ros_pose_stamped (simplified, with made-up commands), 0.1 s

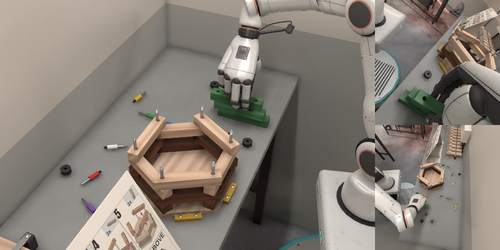R 418 -287 81, -3 -10 -99, 24 97 -10, 31, tips 21 40 176, 33 93 178, 9 91 178, -14 57 94, -31 55 85. Base. Camera 424 879 969, 11 -75 -65, -99 -15 0
pose: {position: {x: 0.4175, y: -0.2867, z: 0.0807}, orientation: {x: -0.122, y: -0.991, z: 0.050, w: 0.010}}
gripper: {position: 0.0310}
thumb: {thumb_x: 0.0212, thumb_y: 0.0395, thumb_z: 0.1764}
index: {index_x: 0.0334, index_y: 0.0927, index_z: 0.1777}
middle: {middle_x: 0.0085, middle_y: 0.0909, middle_z: 0.1779}
ring: {ring_x: -0.0140, ring_y: 0.0572, ring_z: 0.0936}
little: {little_x: -0.0306, little_y: 0.0554, little_z: 0.0848}
base: {forward: 0.0000, left: 0.0000, turn_left: 0.000}

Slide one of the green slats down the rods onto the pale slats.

pose: {position: {x: 0.4175, y: -0.2868, z: 0.0813}, orientation: {x: -0.122, y: -0.991, z: 0.050, w: 0.009}}
gripper: {position: 0.0235}
thumb: {thumb_x: 0.0212, thumb_y: 0.0427, thumb_z: 0.1764}
index: {index_x: 0.0334, index_y: 0.0887, index_z: 0.1777}
middle: {middle_x: 0.0085, middle_y: 0.0859, middle_z: 0.1779}
ring: {ring_x: -0.0141, ring_y: 0.0565, ring_z: 0.0929}
little: {little_x: -0.0303, little_y: 0.0554, little_z: 0.0850}
base: {forward: -0.0001, left: 0.0001, turn_left: 0.000}
